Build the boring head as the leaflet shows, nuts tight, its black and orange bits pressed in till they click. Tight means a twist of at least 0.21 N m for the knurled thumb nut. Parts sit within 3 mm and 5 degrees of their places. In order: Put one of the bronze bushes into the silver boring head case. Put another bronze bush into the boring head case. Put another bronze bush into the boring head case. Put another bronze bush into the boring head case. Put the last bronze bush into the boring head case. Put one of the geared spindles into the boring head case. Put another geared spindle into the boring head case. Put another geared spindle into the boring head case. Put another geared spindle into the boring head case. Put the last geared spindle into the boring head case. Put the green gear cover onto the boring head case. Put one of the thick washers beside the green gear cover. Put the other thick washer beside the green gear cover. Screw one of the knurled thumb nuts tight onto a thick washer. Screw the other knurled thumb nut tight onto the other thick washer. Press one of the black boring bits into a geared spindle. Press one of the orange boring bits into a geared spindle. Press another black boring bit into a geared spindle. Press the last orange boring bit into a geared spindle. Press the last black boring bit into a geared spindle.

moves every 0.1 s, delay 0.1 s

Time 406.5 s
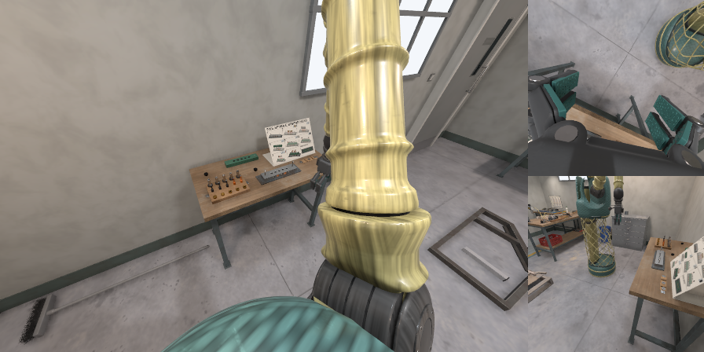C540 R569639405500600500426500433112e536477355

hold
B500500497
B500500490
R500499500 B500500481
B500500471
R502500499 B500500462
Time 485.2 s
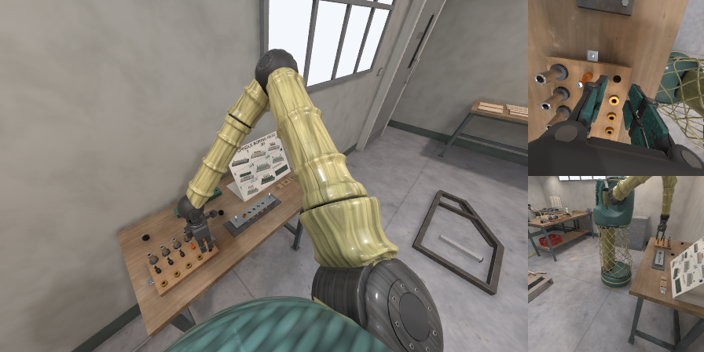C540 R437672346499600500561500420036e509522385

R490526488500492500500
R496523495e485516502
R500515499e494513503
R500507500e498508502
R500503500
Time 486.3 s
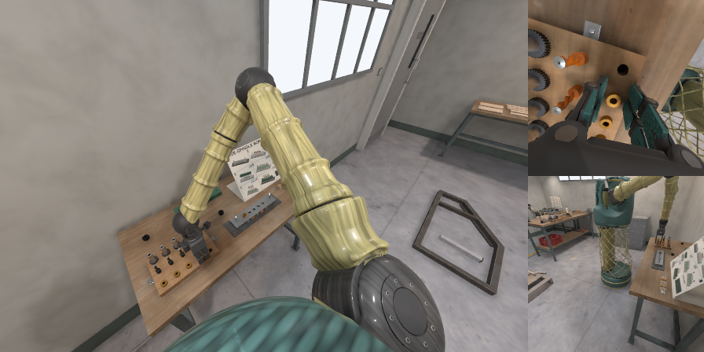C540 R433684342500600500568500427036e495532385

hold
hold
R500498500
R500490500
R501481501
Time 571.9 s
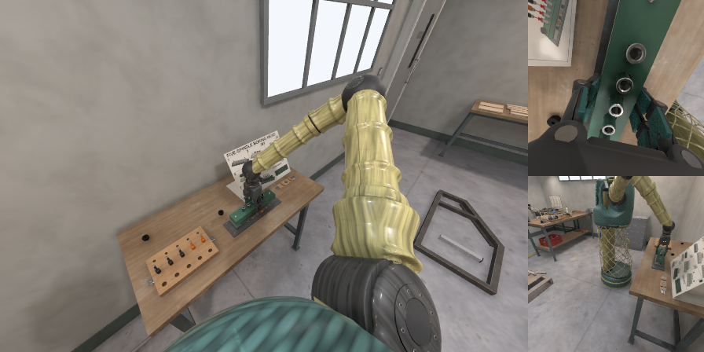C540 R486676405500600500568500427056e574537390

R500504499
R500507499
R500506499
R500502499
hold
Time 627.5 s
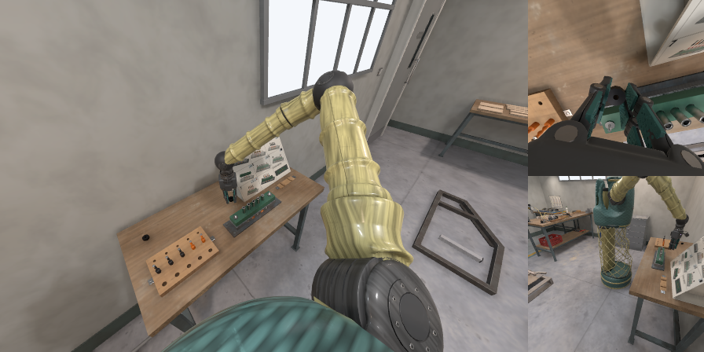C540 R459665409499600501597500523025e552536394

R549486512499488499500
R549488513500488500500e557507487
R550490514500488500500e556512486
R551492514500487499500e554514484
R549494514500486499500e551516483
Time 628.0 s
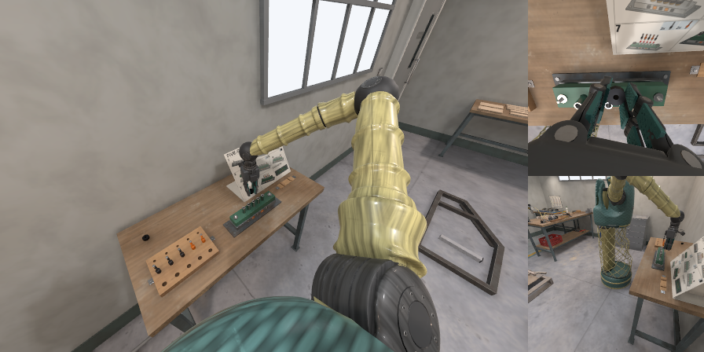C540 R486658416499600500590501544025e582538387

R547497512500488499500e549520482
R543500511500491499500
R532506509500495499500
R520510505
R509509503
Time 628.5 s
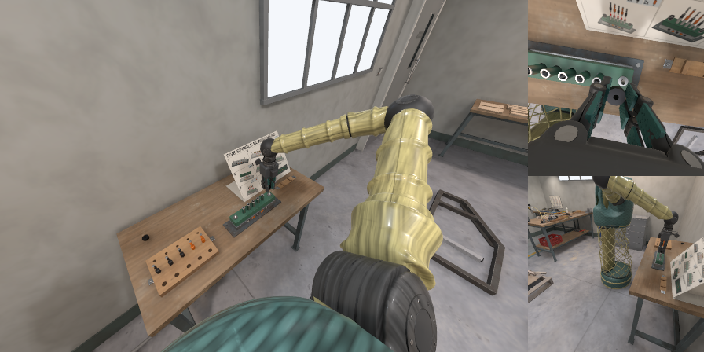C540 R507659422499600499581501558025e605548379

R503506500
hold
R499500498
hold
R499500500
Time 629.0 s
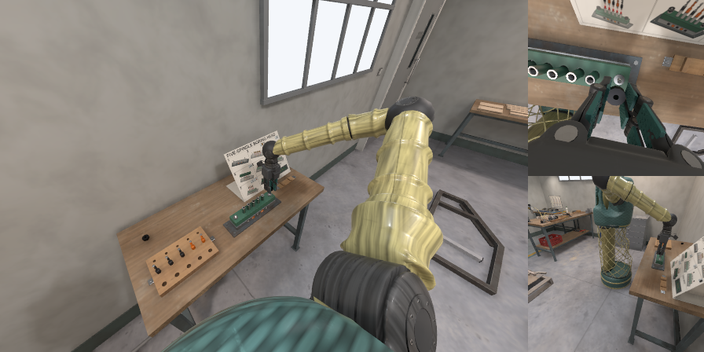C540 R509661423500600500581500558025e607549379

hold
hold
R498504504
R496509509
R497512507
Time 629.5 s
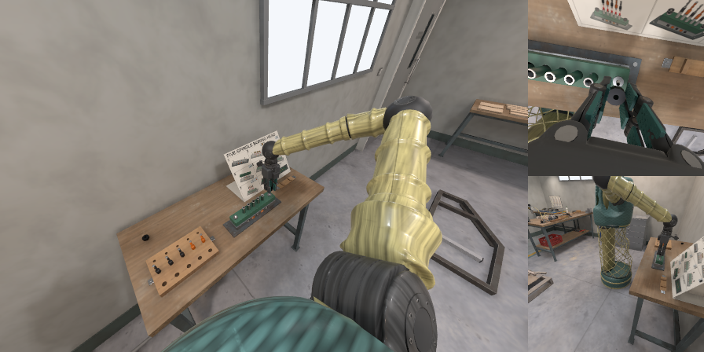C540 R508663424500600499581500558025e605549380

R499513503501500500500
R501511499
R500508499
Re500504501
hold
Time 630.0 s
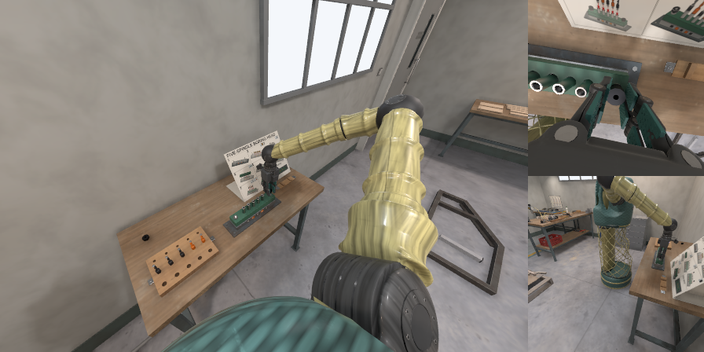C540 R508669426500600500581500558025e601549382

hold
hold
R500503500
R500506500500503500500
R500505500500521500500
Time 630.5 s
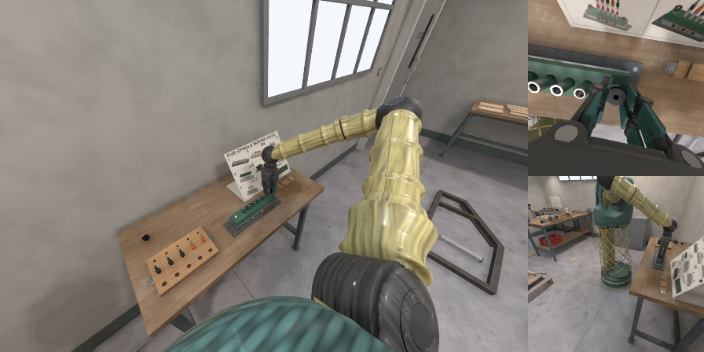C540 R508670426500600500582500558025e601550382

R500501500500540500500e497498501
R500500500500549499500
R500500500500551499500e499497500
R500500500500552499500
R500500500500552499500e497497501
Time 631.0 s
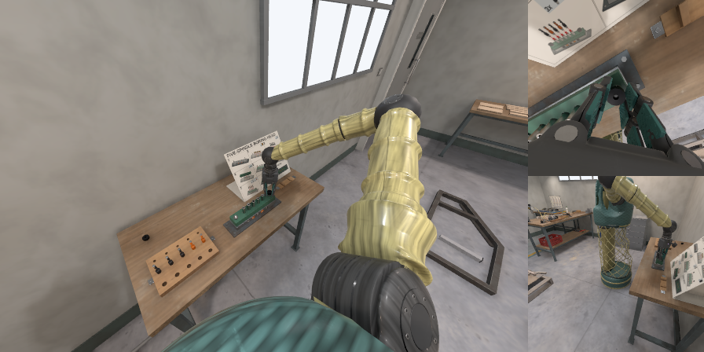C540 R508671426500600500599500485025e600548383

R500500500500551499500
R500500500500551499500e496495501
R500500500500551499500
R500500500500551499500e495494501
R500500500499551499500
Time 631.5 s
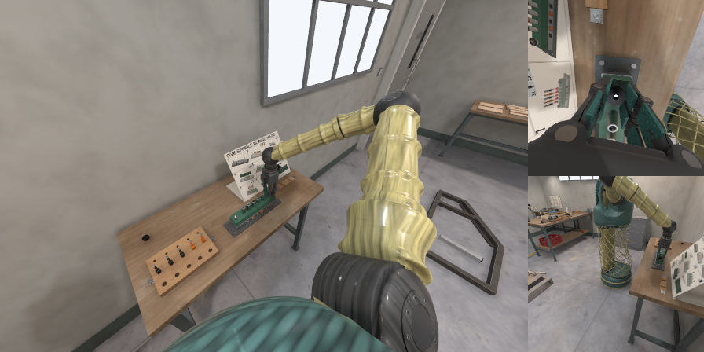C540 R508671426499600501545501411025e598546383

R500500500499551499500e495494501
R500500500499551499500
R500500500500551499500e495494501
R500500500500551499500
R500500500499551500500e494493501
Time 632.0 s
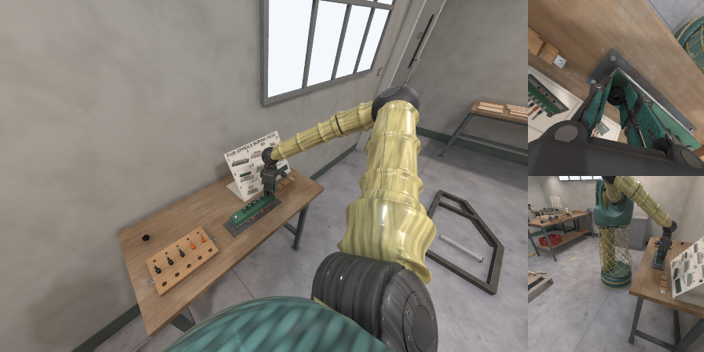C540 R508671426500600501454500411025e596543383

R500500500500551499500e493492501
R500500500500551499500
R500499500500551500500e492492501
R500499500500552500500
R500499500500553500500e491490501
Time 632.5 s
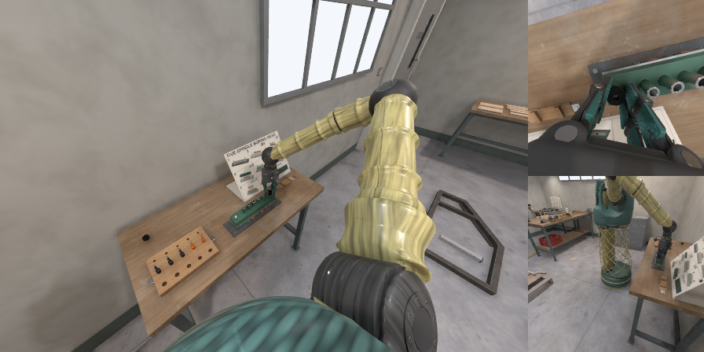C540 R508671426500600500401500487025e593539383

R500499500499554499500e491490501
R500499500499554500500
R500499500500553500500e486488501
R500499500500553499500e486487501
R500499500500554499500e484486501
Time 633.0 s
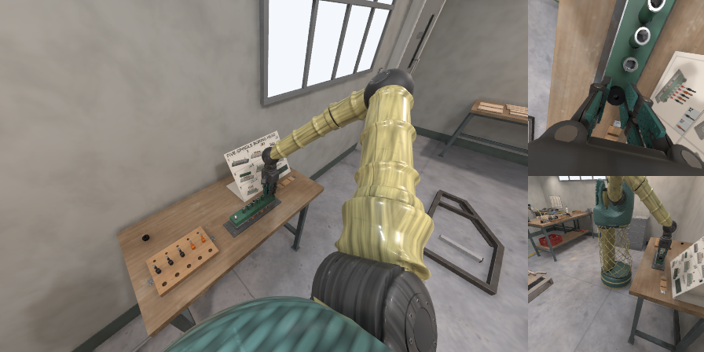C540 R508671426499600500435500576025e587533384

R500499500500549499500
R500499500500529499500e489490500
R500499500500510499500
hold
hold
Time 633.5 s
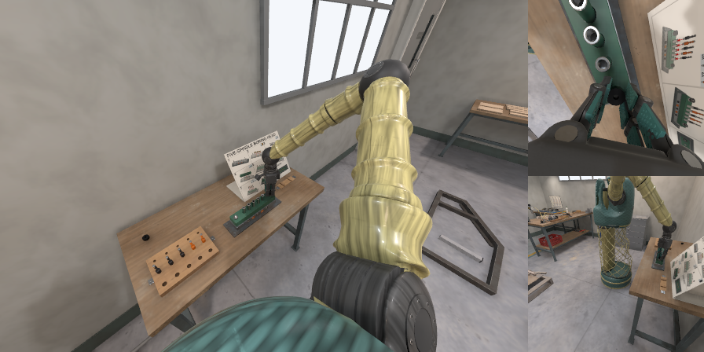C540 R508671425500600500486500599025e582528384

R500499500500499499510
R500499500500499499509
hold
R500500500500500500500
R500500500500495500500
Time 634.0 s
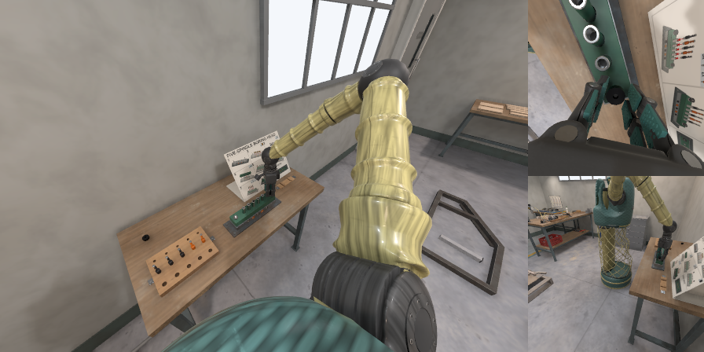C540 R508671426500600500485500599034e581527384

R500500499500476500500e509508500
R499499499500456500500
R500499499500447500500e517516499
R500500499500446500500
R499500499500447501500e515515499
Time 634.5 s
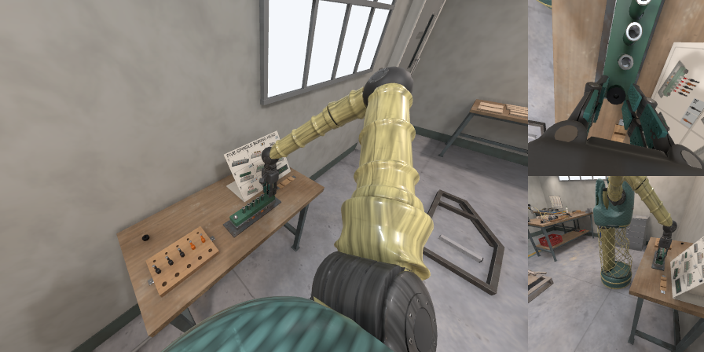C540 R508671426500600500429500570034e586532384

R499499500500448500500
R500499499500449500500e510512500
R499499499500449500500
R500500500500449500500e510511499
R500500500500449500500
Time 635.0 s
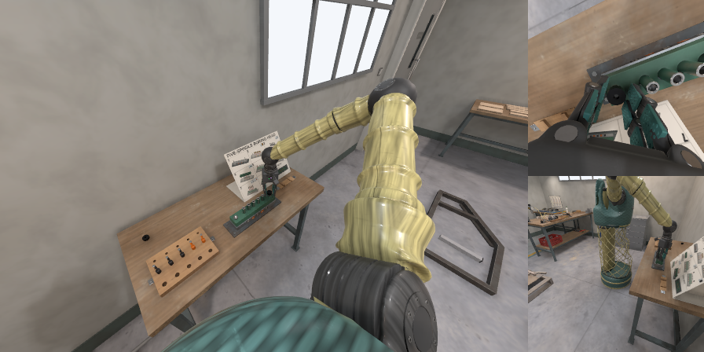C540 R508671426500600500402500481034e592538384

R500500499500449501500e508510499
R499499499500448501500e507509499
R499500499500448500500
R499499500500449500500e504507500
R499499500500449500500
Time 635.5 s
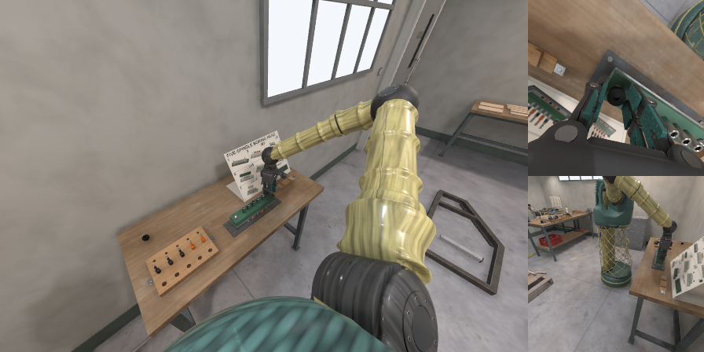C540 R508671426500600500459500409034e595542383

R500499499500449500500e506507499
R500499499501449501500
R500500499500448501500
R500499499500448500500e503505500
R499500499500449500500
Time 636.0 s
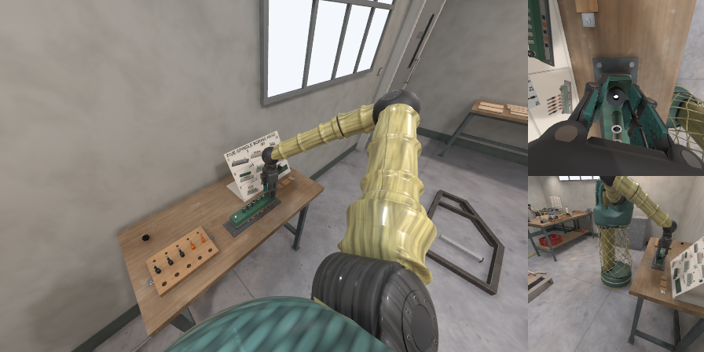C540 R508671426500600500551500414034e598545383

R500500500500449500500e505506499
R500499500500449501500
R500499499500449501500
R499499499501448500500e501502500
R499499500501448500500
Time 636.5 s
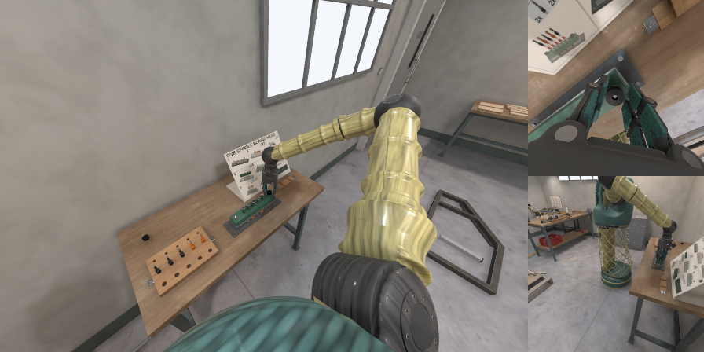C540 R508671426500600500600500492034e599548383

R499499500500449500500e502505500
R500500499500453500500
R500500499500470500500
R499499499500489500500
hold
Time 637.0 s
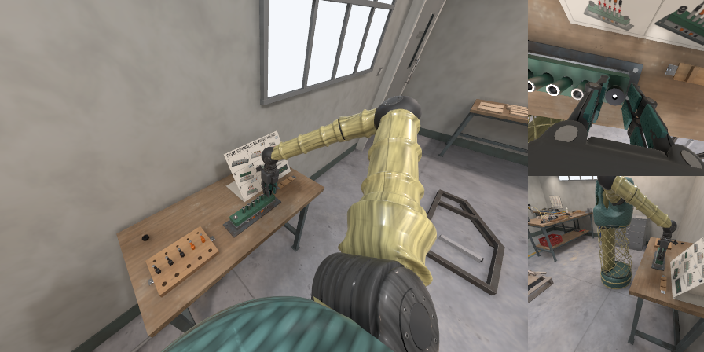C540 R508671426500600500578500562034e600549382

R500500499500500500466
hold
hold
hold
R500499500500504500500
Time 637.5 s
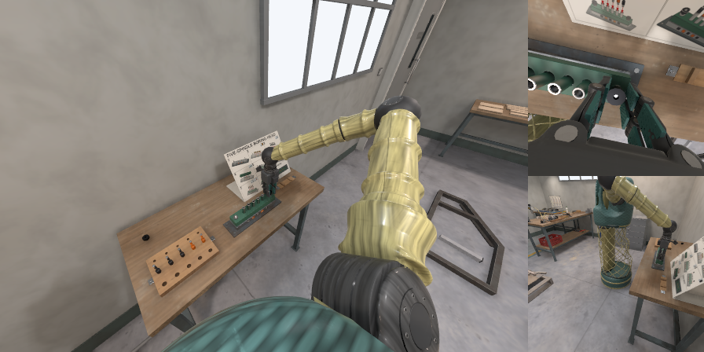C540 R508671425500600500578500563027e600549383

R501499500500522500500e502501499
R501499500500541500500
R500499500500551500500e497498501
R501499500500553499500
R501499501500552499500e499497500
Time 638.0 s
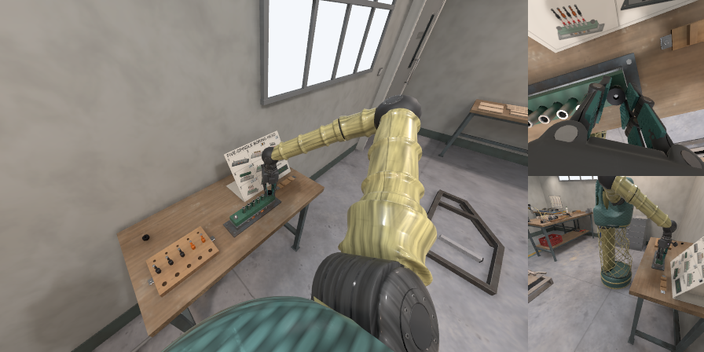C540 R508671425500600500600500507027e600549383

R501499500500552499500
R501499500500553499500e498496500
R501499500500552499500e490487502
R501499500500552499500e485478502
R501499500500553499500
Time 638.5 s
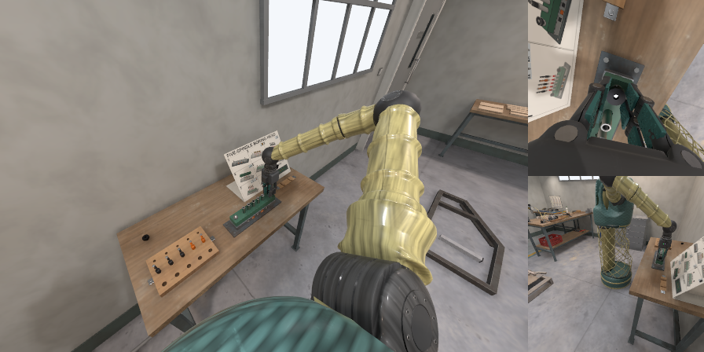C540 R508671425499600500563500422027e598546383

R501499500500553499500e489487501
R500499500500552499500
R500499500499552499500e490490502
R500499500499552499500
R501499500499552499500e490490501
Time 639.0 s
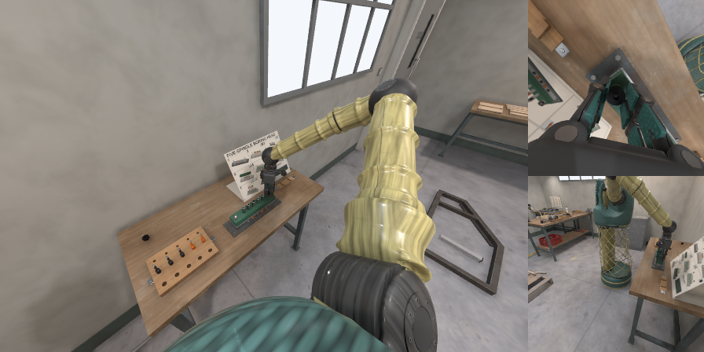C540 R508671426499600501471500404027e592538383

R500499500499552499500e490490501
R500499500499553499500e489489501
R500499500500553499500
R500499500500552499500e487486500
R500499500500553499500
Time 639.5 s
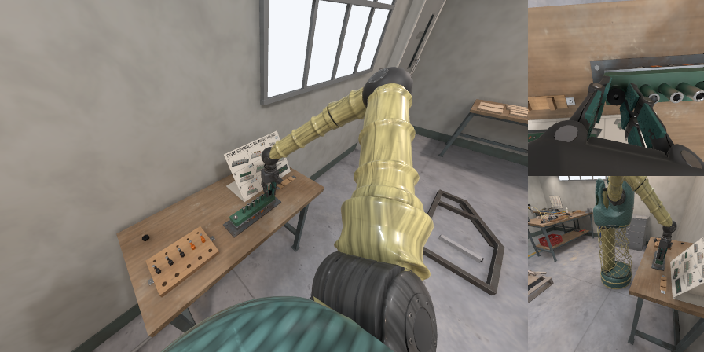C540 R507671426500600500405500470027e586532384

R501499500500554499500e482484500
R500499500500555499500
R501499500500555499500e478482500
R500499500500554499500
R501499500500554499500e472481499
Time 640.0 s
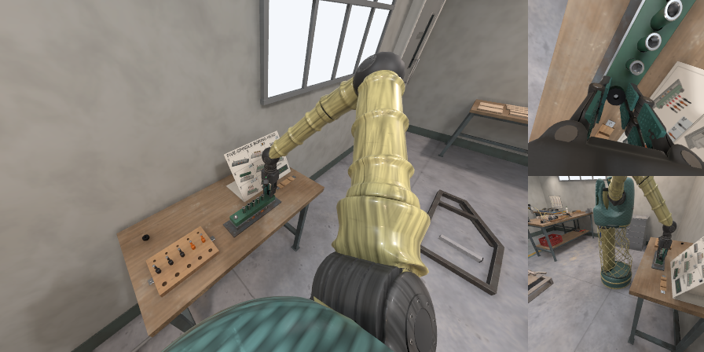C540 R508671426499600500424499565027e577524384

R501498501500555499500
R501498501500550499500e470482498
R501498501500530499500
hold
R501498501500501499500
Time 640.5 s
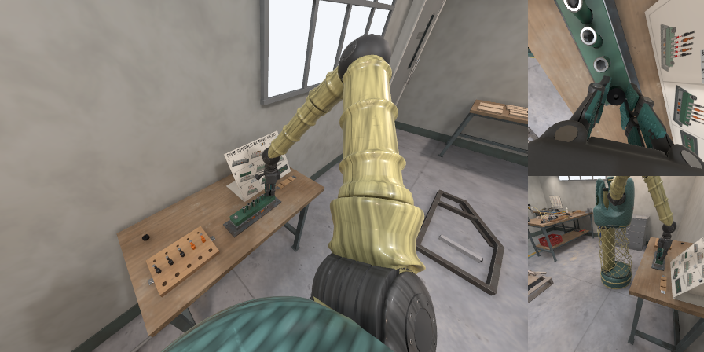C540 R508671425499600500490500600027e564515383

hold
R501498501500499499510
R501498501500499499507
R501499500
R499500499
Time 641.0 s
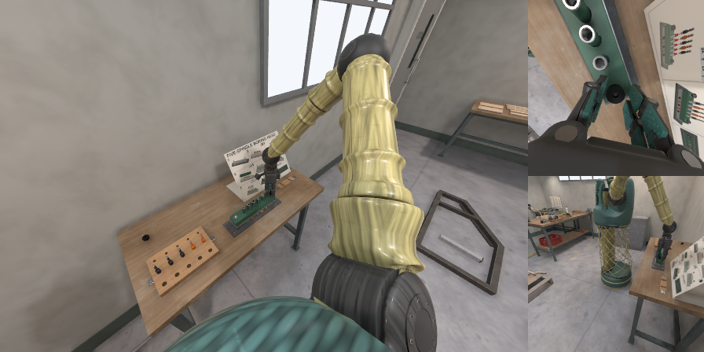C540 R508671426500600500490500600035e563515383

R498499499500495500500
R498499499500475500500e515509501
R500500499500456500500e528516502
R501500500500448500500
R500500500500446500500e529520501
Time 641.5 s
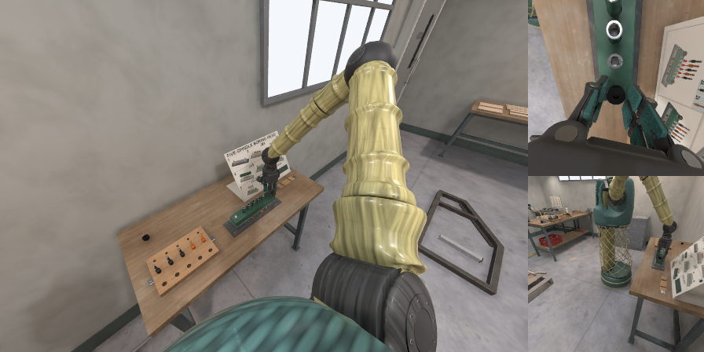C540 R508671426500600500449500586034e569519384

R499500499500446500500
R499499499500446500500e525519500
R499498499500446500500
R500500499500446501500e519517500
R500500500500446501500e519517499
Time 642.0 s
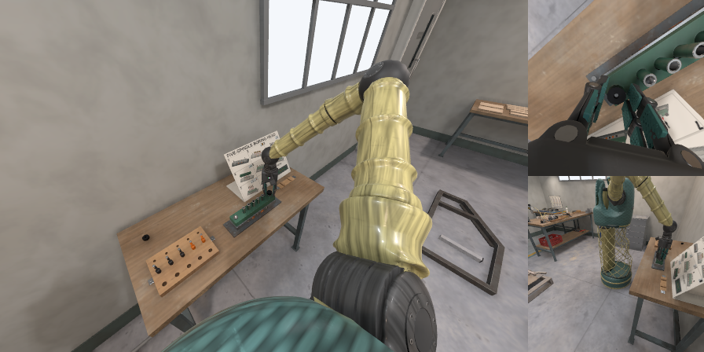C540 R508671426500600500400500502034e582528384

R500500499500447500500e517516499
R499499499500447500500
R499500499500448500500e511512500
R499500500500449500500
R500500499500449501500e510511499
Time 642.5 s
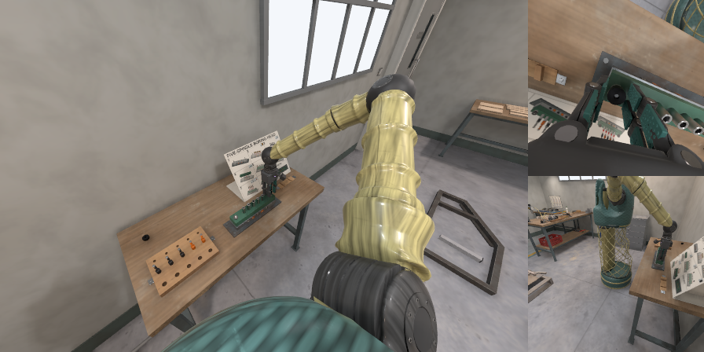C540 R508671426500600500443500418034e590536384

R500499499500448501500
R500499499500449500500e509510499
R499499500501449500500
R500500499500449500500e507508499
R499500499500448501500
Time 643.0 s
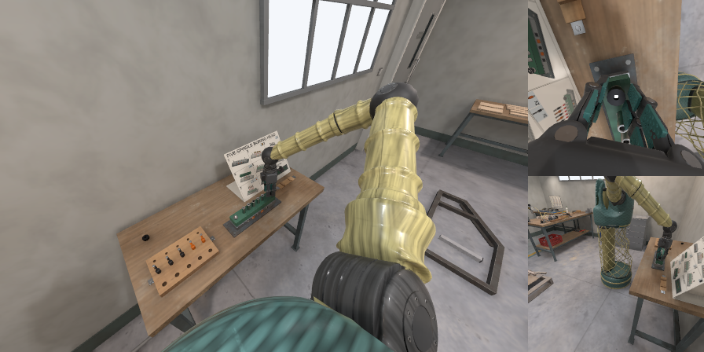C540 R508671426500600500534500406034e594541383

R499499500500448501500e506508499
R500499500500449500500
R500499499500449500500e506506499
R499499499500449501500
R500500499500449501500e505506499
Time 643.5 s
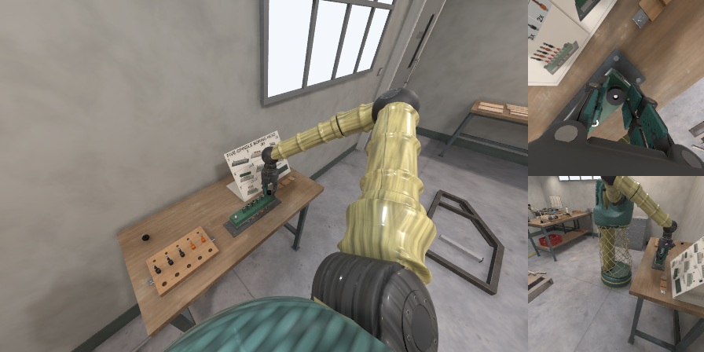C540 R508671426500600500597500474034e597544383

R500500500501449500500
R499500500501448500500e503506500
R499499499500456500500
R500501499500476500500
hold
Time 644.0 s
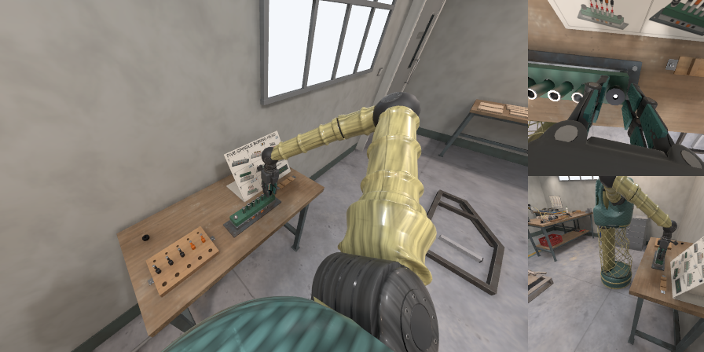C540 R508671426500600500582500557034e599547383

hold
R500500499500501500466
hold
R500499499500500500500
R500499500
